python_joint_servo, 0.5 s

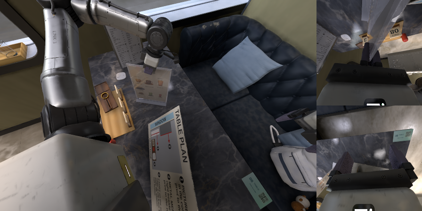R joints 89 27 -72 90 76 -102 63, 599 -122 1080, 23 -2 -97, -7 -100 0, 94. L joints -39 109 40 128 108 -97 8, 335 382 1027, -27 13 -95, -64 -76 8, 4. Torso joints 287. Base. Camera 191 51 1414, 21 35 -91, 86 -51 0
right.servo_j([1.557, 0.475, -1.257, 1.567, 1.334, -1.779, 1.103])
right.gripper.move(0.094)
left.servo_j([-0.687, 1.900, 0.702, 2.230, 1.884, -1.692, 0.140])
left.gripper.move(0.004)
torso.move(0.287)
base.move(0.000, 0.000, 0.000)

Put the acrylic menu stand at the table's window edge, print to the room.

right.servo_j([1.557, 0.475, -1.257, 1.568, 1.334, -1.779, 1.104])
left.servo_j([-0.460, 1.838, 0.741, 2.199, 2.031, -1.921, 0.145])
left.gripper.move(0.001)
